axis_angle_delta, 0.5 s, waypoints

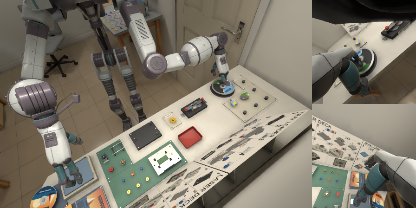R 798 -92 292, 0 0 -100, 100 0 0, 119, tips 21 -14 152, 30 130 154, 6 130 155. L 348 687 26, -9 -1 -100, -98 -16 9, 28, tips 24 -24 133, 25 -91 135, 8 -55 93. Base. Camera 1064 196 849, -61 5 -79, 21 97 -11

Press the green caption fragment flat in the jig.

right position: 0.0 0.0 0.0
left position: -0.1 -0.1 0.2; rotation: -0.34 0.94 -0.06 0.1; gripper: 2.9; thumb: 0.0 -0.1 0.1; index: -0.1 -0.1 0.0; middle: 0.0 0.0 -0.1
base: 0.0 0.0 0.0
